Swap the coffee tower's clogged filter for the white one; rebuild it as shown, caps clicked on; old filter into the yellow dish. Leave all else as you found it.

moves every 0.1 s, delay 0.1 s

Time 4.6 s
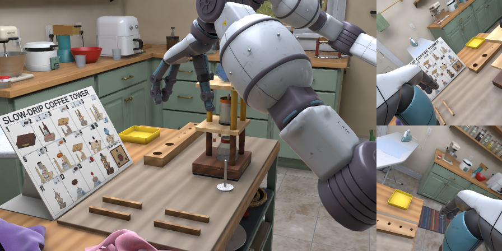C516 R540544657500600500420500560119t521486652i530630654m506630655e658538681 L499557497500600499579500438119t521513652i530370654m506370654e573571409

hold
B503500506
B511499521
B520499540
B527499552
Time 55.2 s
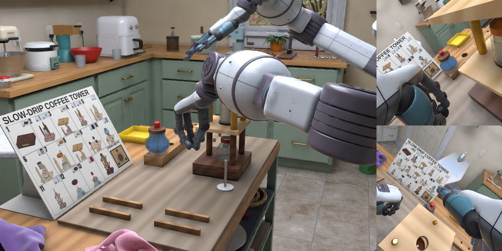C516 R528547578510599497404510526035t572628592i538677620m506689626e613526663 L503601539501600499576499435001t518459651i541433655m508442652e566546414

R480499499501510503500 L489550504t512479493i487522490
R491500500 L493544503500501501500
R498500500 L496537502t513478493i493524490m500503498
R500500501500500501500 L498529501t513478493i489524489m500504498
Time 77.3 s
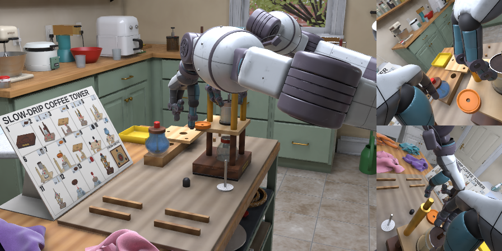C516 R532574572501600500403501474044t521525654i534588655m509590655e617546676 L498586556500600499551500414043t521486654i522399655m509445592e557535429

Rt502515497i499495498m500493498
Ri499493499
R500500500t501513498i499492499m500493499
Rm500493498
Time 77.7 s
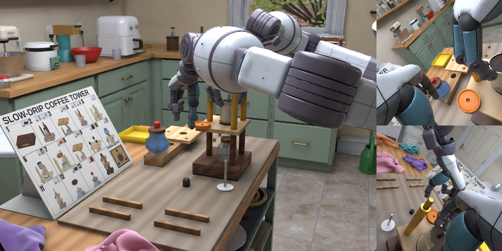C516 R532574572501600500403501474042t522527653i534588654m509590654e617546676 L498586556500600499551499414043t521486654i522399655m509445592e557535429

hold
hold
R500491500 L504503493501497500500t500498500i500501500
R500481500 L509506483501494501500t500495500i500505500
R500468499 L518511471502490502500t500492500i500508500
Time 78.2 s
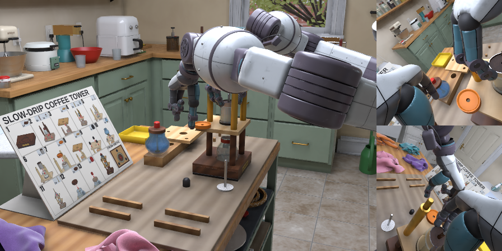C516 R532574573501600500404501474042t522527653i534588655m509589654e617545675 L498587556500600500552500415043t521485654i522399655m509445592e557536428

R501462498 L526515464502487502500t500490500i500511500
R500459499e501476492 L534519464503484502500t500489500i501511500
R500459500 L541520470503483502500t500490500i501511500e527534464
R500456501500501500500 L545520479502483502500t500490500i501506500e522531472
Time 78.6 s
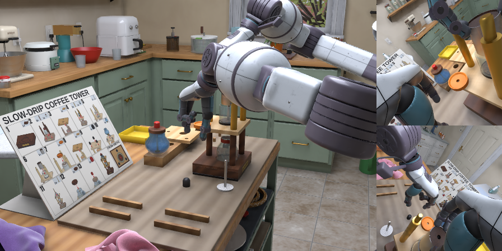C516 R532557572501600500404501474041t522527653i534588655m509588654e617535672 L510593541496600504569505428024t521473654i522411655m509445592e570549409

R500455504500502500500 L544517487501485502500t500496500i500506500e516523481
R503458517500503500500 L535513494501489501500t500496500i500504500
R506466532500504500500 L524509498500493500500t500498499i500504499
R509478547500504500500 L512504500t501493498i501507498m500500498
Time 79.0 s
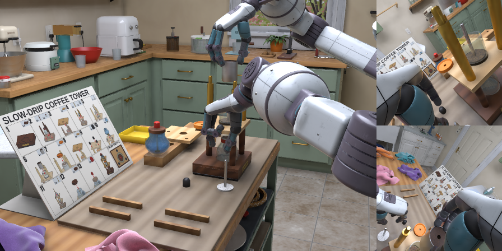C516 R533541575501600500403501476041t522527653i534588655m509588654e618529670 L525599536493600506581509442015t521467654i523418655m509445592e575556404

R510489554500504500500e529503527 L504501501499499500500t500499500i500501500m500500501
R511497557500504500500e532506529 Lt500497500i500502500m499500500
R512499556501504500500e533509529 Lt500496499i500504499m500500497
R512505555501504500500e530514527 Lt500501500i500498500m500500501
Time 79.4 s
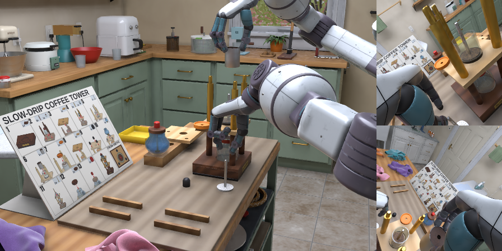C516 R537535599500600500402500483041t522527653i534588655m509588654e633531683 L528600536492600505582509444009t522463653i523422654m508445592e575556404

R511511553500504500500e530517526 Lm500500501
R510523550500504499500e530520525
R509533544500505499500e530523524
R507542534501505499500e525527521
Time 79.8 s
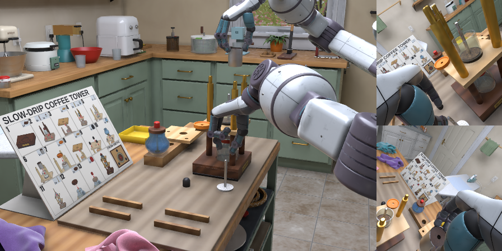C516 R542542620500600500401500488041t522527653i534588655m509588654e646539694 L528600536493600505582509444011t522464653i523420654m508445593e575556404

R506548526501504499500e521529518
R504553519500503500500e521528516
R503555516500504500500e519526514
R503556514500504500500e518527512
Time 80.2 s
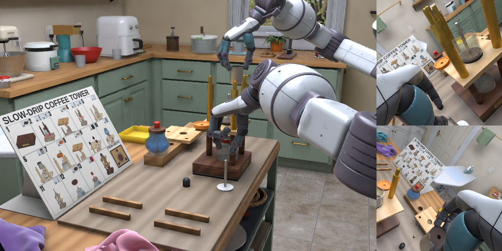C516 R544562631500600500400500494041t522527653i534588655m509588654e654551701 L528601536493600505582509444011t522464653i523420654m508445593e575556404

R503555513500503500500e516527510
R504556514500503500500e516528509
R504555514500504500500e516527508
R503554513500504500500e515526507
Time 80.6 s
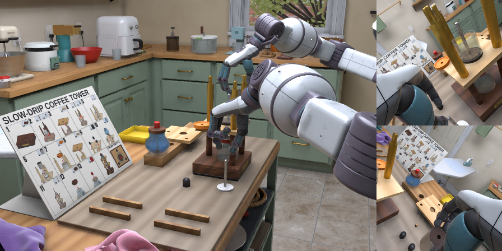C516 R545586637501600500400501500041t522527653i534588655m509588654e661562705 L528600536493600505582509444011t522464653i523420654m508445593e575556404

R503553512500503500500e515523506
R502549508e511522504
R502541505500501500500e509518503
R501532502
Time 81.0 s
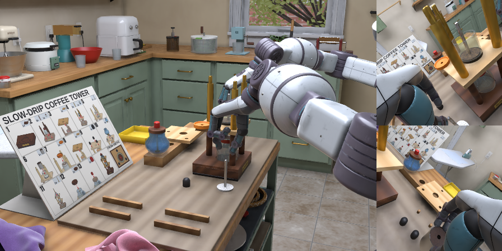C516 R546605641501600500400501503041t522527653i534588655m509588654e665569706 L528600536493600505582509444011t522464653i523420654m508445593e575556404

R500524500
R500518499
R500512500
R500506500
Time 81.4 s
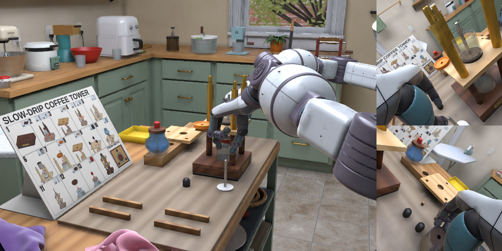C516 R546616641501600500400501504041t522527653i534588655m509588654e666575707 L528600536493600505582509444011t522464653i523420654m508445593e575556404

Rt502513498m500495499
hold
hold
R501501500t501507499i499496499m500498500
R502500500t499500500i500501500m500501500
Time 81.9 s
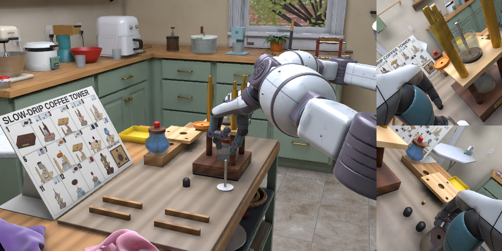C516 R546617641500600500400500503041t522526653i534588655m509588654e667575707 L528600536493600505582509444011t522464653i523420654m508445593e575556404

Rt500499500
R501500500
R501495500t500499500i500501500m500501500
R500489500t500499500
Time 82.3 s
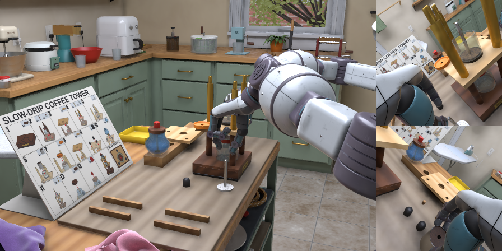C516 R547617641501600500400501503044t522525653i534589655m509590654e667575707 L528600536493600505582509444011t522464653i523420654m508445593e575556404

R500482500t500495500i500505500m500505500
R500479500t500492500i500509500m500508500e499488500
R500481500t500494500i500507500
R500486500
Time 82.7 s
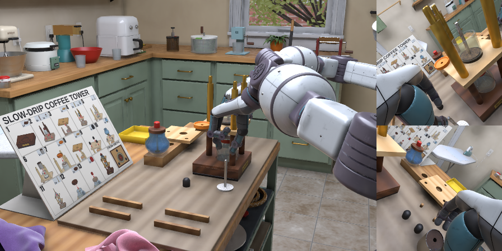C516 R547609641501600500400501504056t522519653i534596655m509596654e666571707 L528600536493600505582509444011t522464653i523420654m508445593e575556404

hold
R499497500
hold
hold
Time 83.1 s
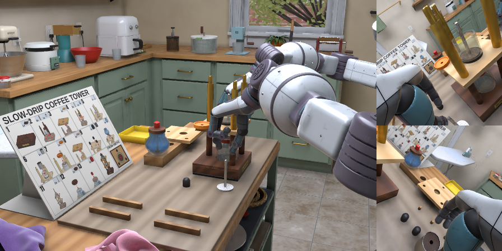C516 R547607641501600500400501504060t521518653i534598655m509598654e666570707 L528600536493600505582509444011t522464653i523420654m508445593e575556404

hold
Rt500496501i499505501m499495498
Rt500487502i495516502m498479487
Rt500477501i492521501m498463465
Rt500476498i492521498m500463449
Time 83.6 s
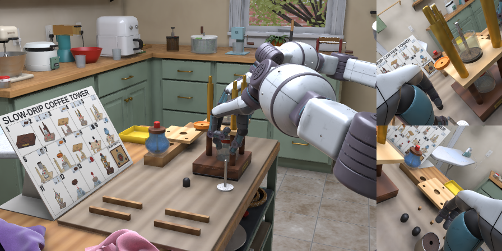C516 R547607641501600500400501504067t521510655i531609657m508584646e666570707 L528600536493600505582509444011t522464653i523420654m508445593e575556404

Rt500481497i492516496m501480457
Ri497510497m500493475
Ri497505498m501497491
Rm500499495
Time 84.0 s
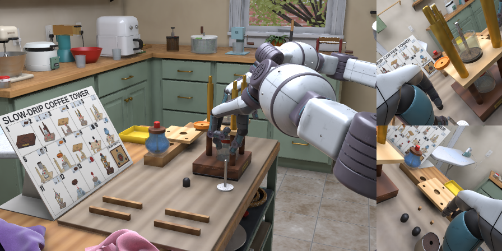C516 R547607641501600500400501504085t521487652i523629653m508555596e666570707 L528600536493600505582509444011t522464653i523420654m508445593e575556404

R500499499t500505501i499499500m501500497
R499493495500501500500t500509502i499497501
R498485489500503500500t500512501i500495501
R496474480501505501500t500512500i500493500
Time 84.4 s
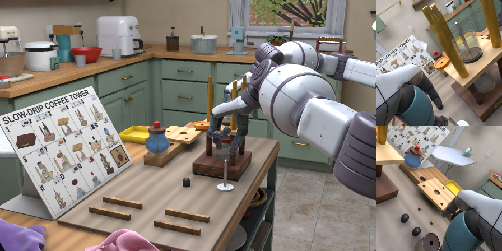C516 R547605640501600500400501505076t521493653i522624655m509554593e664569706 L528600536493600505582509444011t522464653i523420654m508445593e575556404

R494465474501506501500t500510500i500491500e475479491
R493458470501507501500t500510500i500491500e470474488
R493456468501508501500t500510500i500490500e467472485
R493456467501508501500t500511500i500489500e467470483
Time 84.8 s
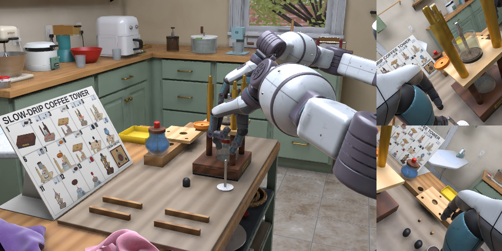C516 R544590629499600500401499514057t522506653i522613655m509554593e652560701 L528600536493600504582509444011t522464653i523420654m508445593e575556404

R493454467501508501500t500510500i500490500e468466481
R493455468501508501500t500510500i500490500e468467478
R493455468501508501500t500509500i500490500e470467477
R493456467500508501500t500508500i500489500e471465474 L500500500
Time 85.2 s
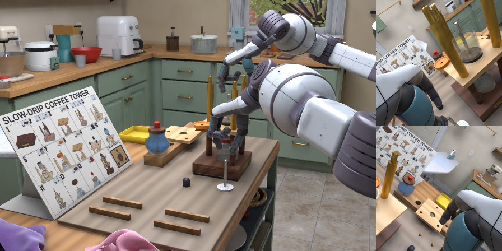C516 R541571615498600501403497525038t521519653i522600655m509554593e639546693 L528600536493600504582509444011t522464653i523420654m508445593e575556404

R492455467501508502500t500509500i501489500
R492458464501508502500t500509500i501489500
R492462461501509502500t500509500i501489500
R490470456501510501500t500508500i500494500e469468460
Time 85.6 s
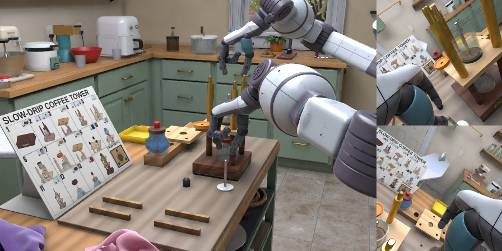C516 R539555603496600502407495535023t521528654i523588655m509554593e630535683 L528600536493600504582509444011t522464653i523420654m508445593e575555404

R489479452501510501500t500504500i500496500e468471456
R489492450501509502500t500500499i500498500e470477457
R491501453501507502500t500503499i501494499m500500499e472485460
R493506465501505501500t500502500i500499500m500500501e480490470
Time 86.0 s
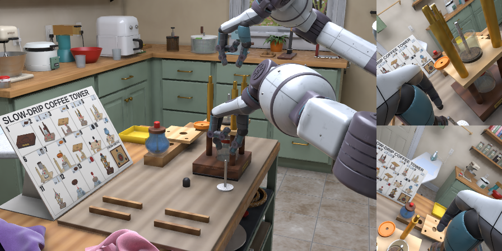C516 R534546581494600504413493549013t522534653i523581655m509554593e614522662 L528600536493600504582509444011t522464653i523420654m508445593e575555404

R495506478500504501500m500500501e491488480
R498503490m500500501e499490491
R500501497
hold
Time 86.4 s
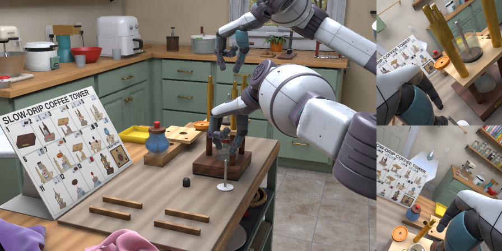C516 R532548573493600505416492553011t522536653i523580655m509554593e612519656 L528600536493600505582509444011t522464653i523420654m508445593e575556404

hold
R500506500
R501513499
R501521500
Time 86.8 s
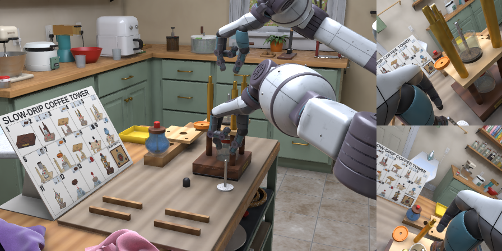C516 R532550573493600504415492553011t522536653i523580655m509554593e612520657 L528600536493600505582509444011t522464653i523420654m508445593e575556404

R501525500500499501500
R500527500e498511505
R500528500
R500527500
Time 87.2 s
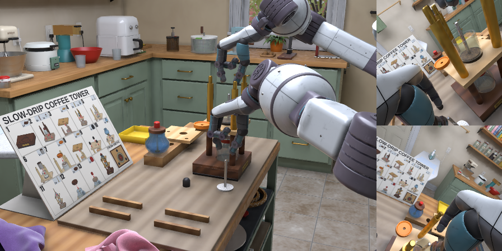C516 R533559573493600504415491552011t522536653i523580655m509554593e611524659 L528600536493600505582509444011t522464653i523420654m508445593e575556404

R500526500
R500522501
R500515501
R500508500
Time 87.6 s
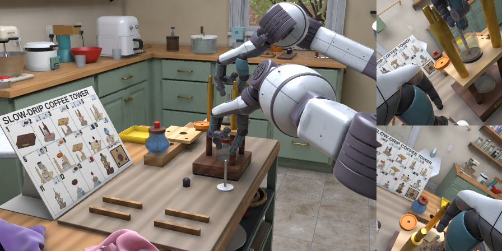C516 R532570573492600504415491552011t522536653i523580655m509554593e609530661 L528600536493600505582509444011t522464653i523420654m508445593e575556404

hold
hold
hold
Rt500502500i501498500
Rt500506500i501494500
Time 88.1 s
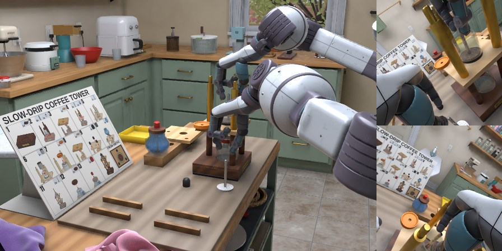C516 R532571573492600504415491552011t522536653i523580655m509554593e609531661 L528600536493600505582509444011t522464653i523420654m508445593e575556404

hold
Rt499505500i500494500
Rt499505500i500494500
Rt500505500i501494500
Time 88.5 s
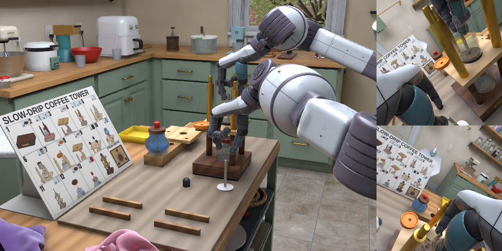C516 R532571573492600504415491552000t521543653i524573655m509554593e609531661 L528600536493600505582509444011t522464653i523420654m508445593e575556404

Rt500505500i501494500
Rt500503500i500498500
Rt500504498i500495498m500500499
Rt501507497i501492497m500500496
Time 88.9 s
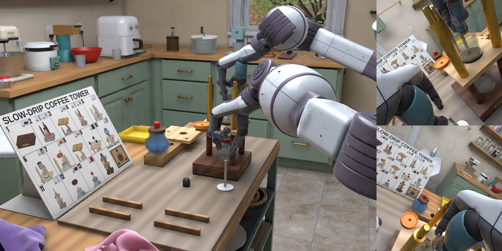C516 R533571573492600504415491552000t521545654i524570656m509554593e609531661 L528600536493600505582509444011t522464653i523420654m508445593e575556404

Rt501510496i502489496
Rm500500496
Rm500500496
Rm500500496
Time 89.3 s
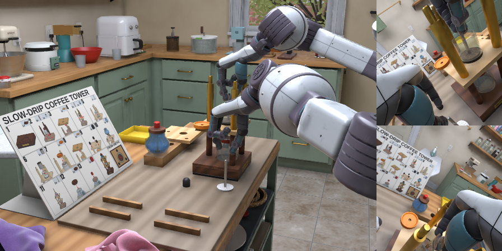C516 R532571573492600504415491552000t521546653i525569655m509554588e609531661 L528600536493600505582509444011t522464653i523420654m508445593e575556404

Rm500500496
R500498500
R500491500t503509498i501491497m500500496e502491497
R500482500
